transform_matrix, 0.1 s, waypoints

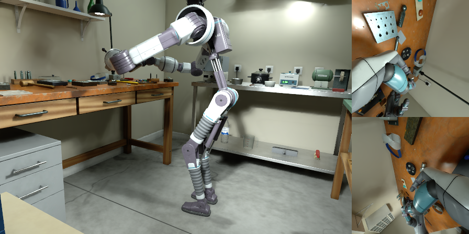R 814 -72 1072, 44 86 27, 52 1 -85, 29, tips 21 23 153, 22 92 155, 9 54 93. L 838 23 1083, 45 -85 27, -52 0 85, 4, tips 23 -41 153, 24 -75 154, 9 -56 78. Base. Camera -545 1629 1069, 43 -88 -21, -90 -44 4
right matrix: 0.733 0.519 0.441 0.814 -0.518 0.006 0.855 -0.072 0.441 -0.855 0.273 1.072; gripper: 0.029; thumb: 0.021 0.023 0.153; index: 0.022 0.092 0.155; middle: 0.009 0.054 0.093
left matrix: 0.726 -0.522 0.449 0.838 0.523 -0.005 -0.852 0.023 0.447 0.853 0.270 1.083; gripper: 0.004; thumb: 0.023 -0.041 0.153; index: 0.024 -0.075 0.154; middle: 0.009 -0.056 0.078
base: 0.000 0.000 0.000

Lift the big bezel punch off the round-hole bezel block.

right matrix: 0.732 0.519 0.441 0.819 -0.518 0.006 0.855 -0.061 0.442 -0.855 0.273 1.076; gripper: 0.022; thumb: 0.021 0.028 0.153; index: 0.023 0.086 0.155
left matrix: 0.725 -0.522 0.448 0.837 0.524 -0.003 -0.852 0.023 0.446 0.853 0.271 1.083; gripper: 0.000; thumb: 0.031 -0.080 0.135; index: 0.031 -0.040 0.137
base: -0.001 0.000 0.000
